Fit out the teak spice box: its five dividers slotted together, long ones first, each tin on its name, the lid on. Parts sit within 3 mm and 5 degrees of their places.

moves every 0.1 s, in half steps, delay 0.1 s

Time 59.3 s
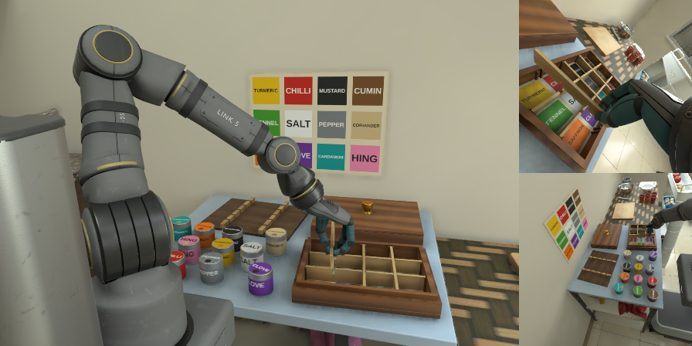C518 R528599428497600506598504483000t513532604i518545604m504545602e438509414

hold
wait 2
R504510501496504507500
R504520501494506515500
R506524502
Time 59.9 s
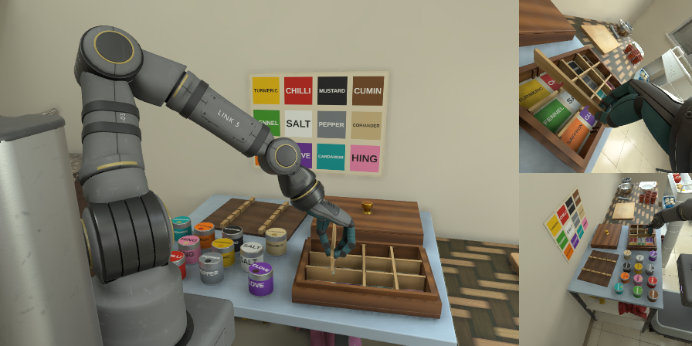C518 R528600428495600505598506481000t513532604i518545604m504545602e440510416

R504522501
R502518501
R500516500
R501512502
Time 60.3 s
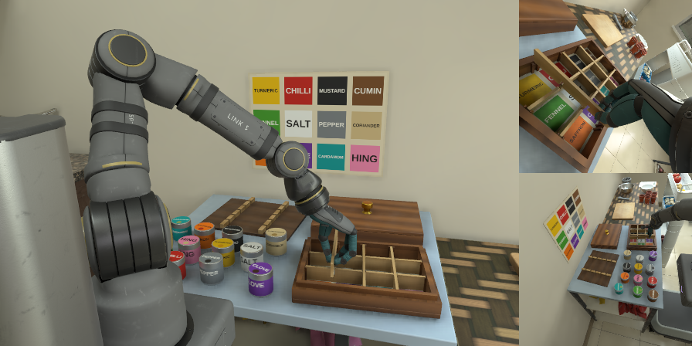C518 R528603428490599503597510480000t513532604i518545604m504545602e442511417

R500508506
R503506505502502501500
R501508502506502500500
R501510498509500498500
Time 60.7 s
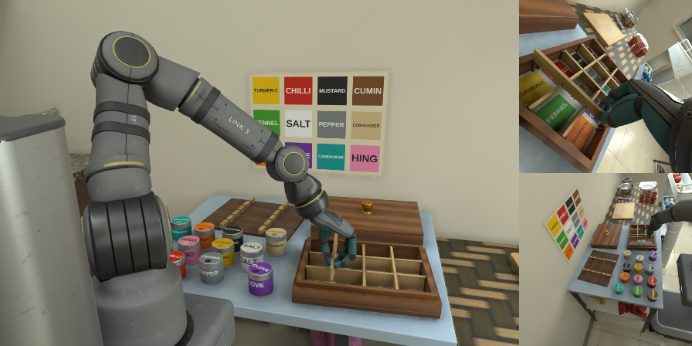C518 R528605428490599503597510479000t513532604i518545604m504545602e443511418

R499510498
R499508496504500499500
R499506496504500499500
hold
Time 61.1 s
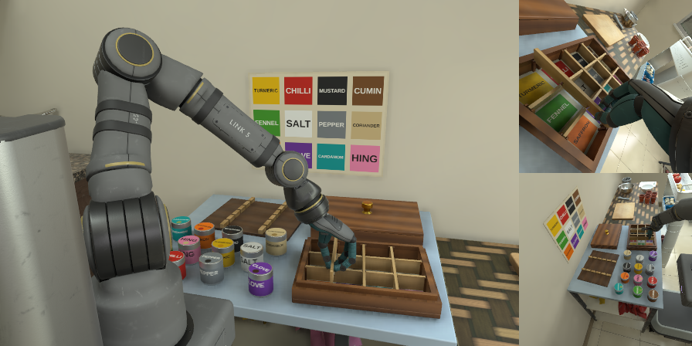C518 R528607428491599507597510480000t513532604i518545604m503545602e445510417

hold
hold
hold
R501508498
R501516498
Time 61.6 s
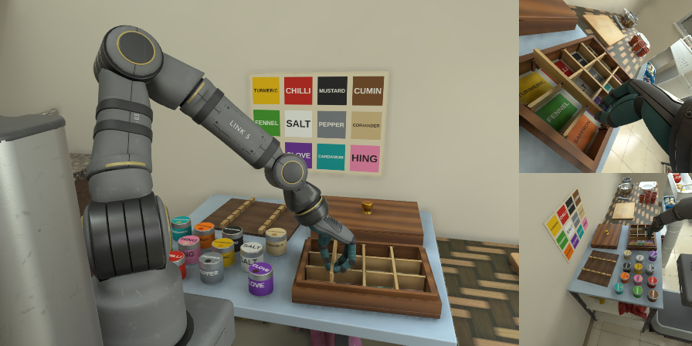C518 R528607428492599509597510480000t513532604i518545604m504544602e445509416

R501520498
R501522498
R501520498
R500518500
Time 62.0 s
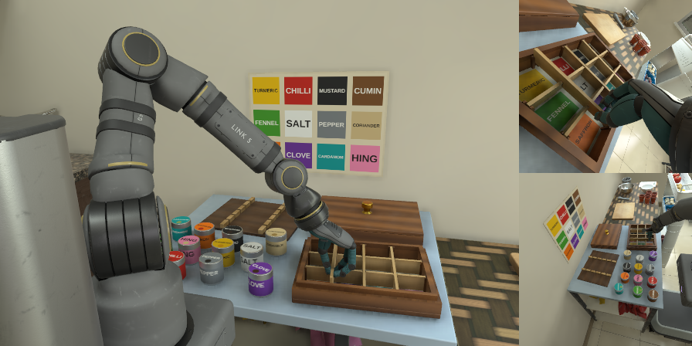C518 R528610428492599509597510480000t513532604i518545604m504544602e447510417

R500516500
R502512501
R500508500
hold
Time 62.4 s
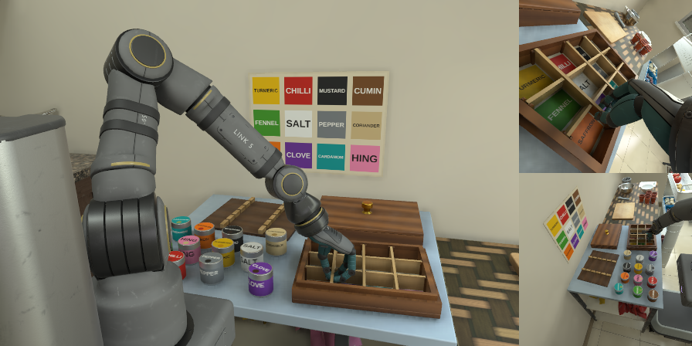C518 R528613428492599509597510480000t513532604i518545604m504545602e449511418

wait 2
R500502500t500507498i500497499m500497499
Rt500499500i500499500m500499500
Ri500501500m500501500
R500502500t500499500i500502500m500502500
Rt500498500i500502500m500503500
R502498501t500497500i500503500m500503500
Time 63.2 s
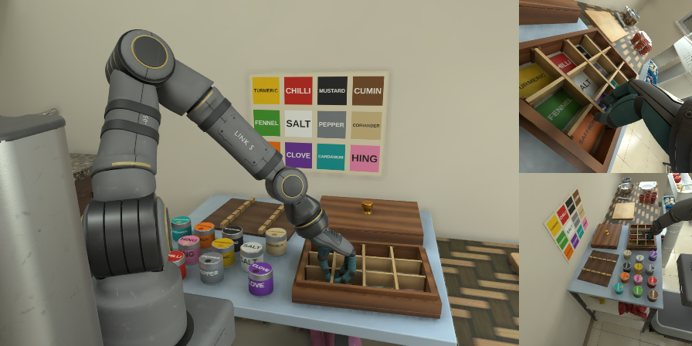C518 R528613428492599509597510480003t513530605i519547604m503546602e449511418

R502476501t500490500i500510501m500510502
R502450501t500486500i500516501m500516502
R500434500t499482500i499520501m500519502
R497432503498502499500t499481500i499520500m500521501
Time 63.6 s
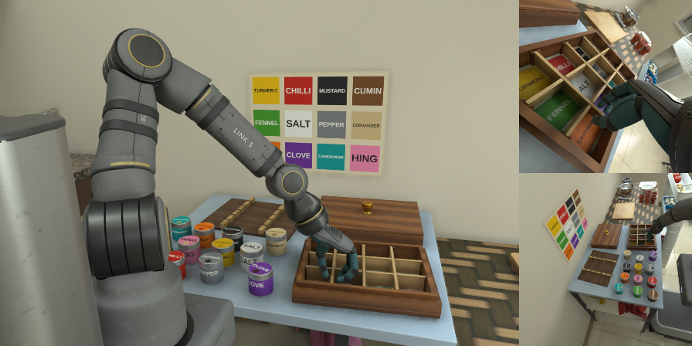C518 R528610428492599509597510480020t513522605i519556605m503555604e447510417

R481444524498514501500t500482500i499518500m500519501
R462458550496526499500i500511500m500512501
R435476574494536498500m500505500
R414488583493542496500m500501500
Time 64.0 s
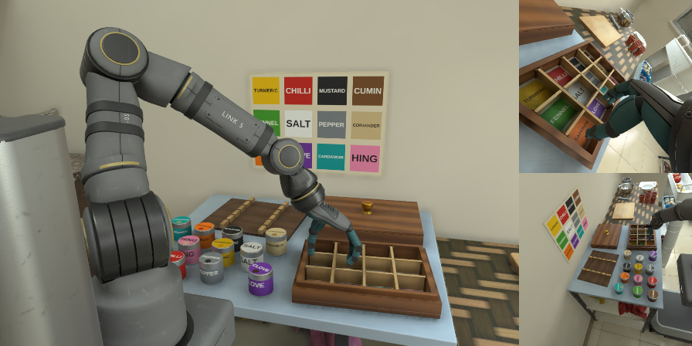C518 R524600432492599508595510472065t513501605i518579606m503579606e433514419

R398496575492544498500
R387498561492546498500
R381500545494546498500
R379500537494546498500
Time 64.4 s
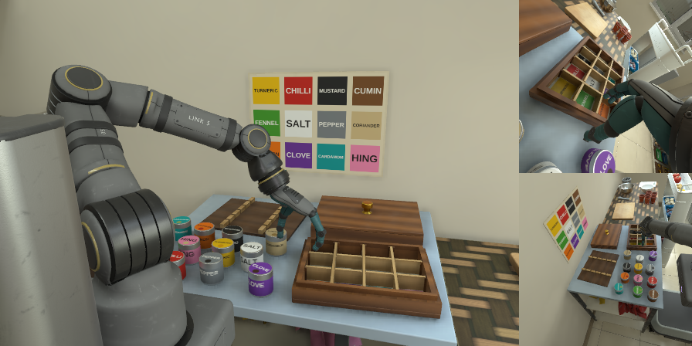C518 R508599444496600506585506448067t513499605i518579606m503579606e416527422

R382504540494546498500
R388508547494548498500
R393516555492548500500
R399522556494546500500
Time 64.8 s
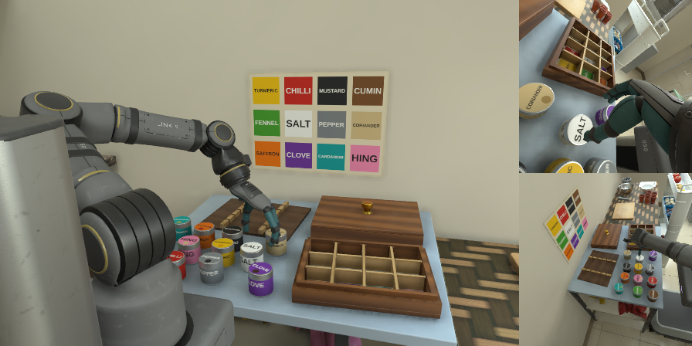C518 R491599450499600504571504430067t513499605i518579606m503579606e409533420

R413526550494538500500
R432526540496532501500
R458518526
hold
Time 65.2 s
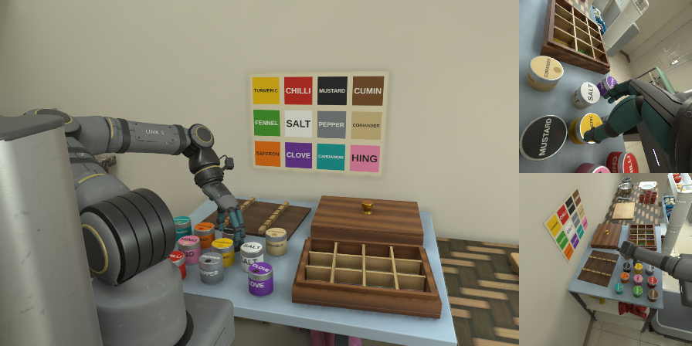C518 R474603459501600500552500414067t513499605i518579606m503579606e407541423

hold
hold
hold
hold
hold
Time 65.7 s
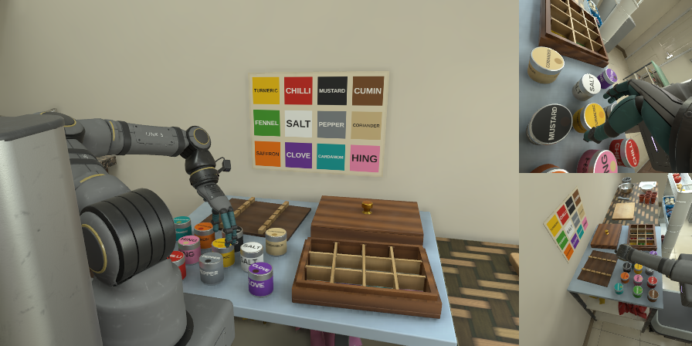C518 R473604460500600500550500413067t513499605i518579606m503579606e407541423

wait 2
R502524501500502500500t500505500i500495500m500495500
R502546501t500510500i500490500m500489500
R502546499t500511500i500489500m500488500e497526510
Rt500511500i500489500m500489500
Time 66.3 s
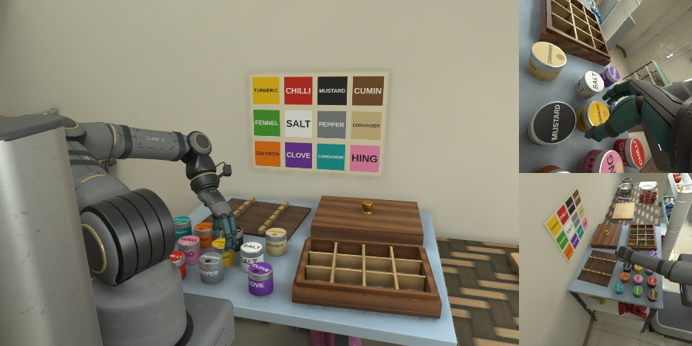C518 R473609460500600500549500413051t513507605i518571606m503570606e408543424

R502508499t500508500i500496500m500495500
Rt500499500i499500500m500499500
Rt500504499i500498499m500498499
Rt500509499i500494499m500496499
Rt500513499i500491499m500495499
R502498501
R502486501t500514498i499491499m501493499
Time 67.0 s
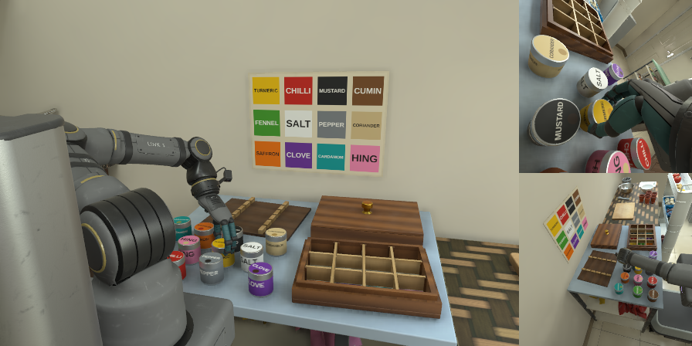C518 R473610460500600500549500413044t513510605i518566605m503567605e407544425

R502468501
R502434501t501514498
R506408500
R528404497
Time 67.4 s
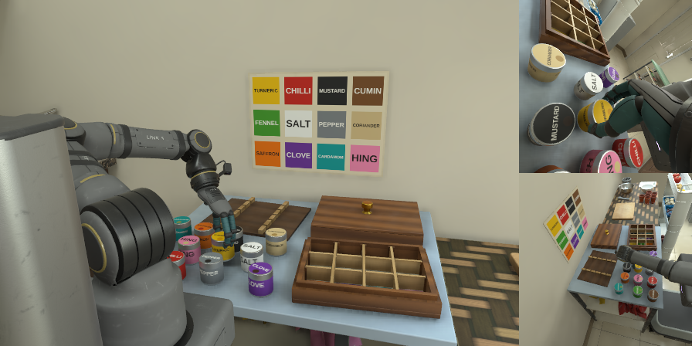C518 R473602460500600500549500413043t513510604i518566605m504567605e407540423

R557420496498498499500
R590450495
R613474494
R628492492500498500500e568504549
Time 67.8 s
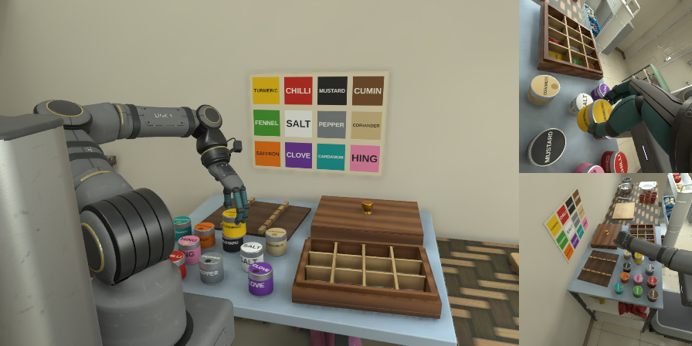C518 R482592460500600500550500413043t513510604i518566605m504567605e411536424

R632498493e576508549
R634502492e584512549
R634502494500498500500e588510542
R632504493e593514539
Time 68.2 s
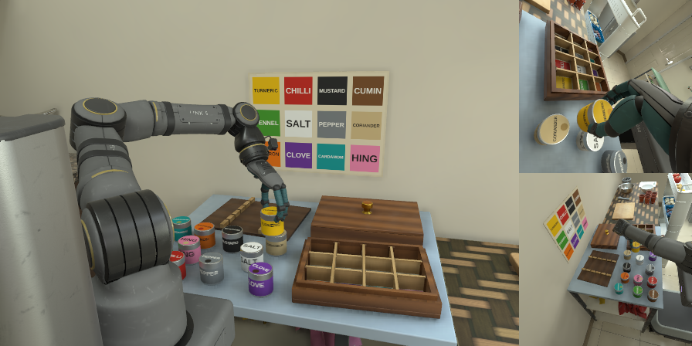C518 R503591458500600499550500413043t513510604i518566605m504567605e424537432

R626506493502496501500
R607506493
R586506496
R552504497
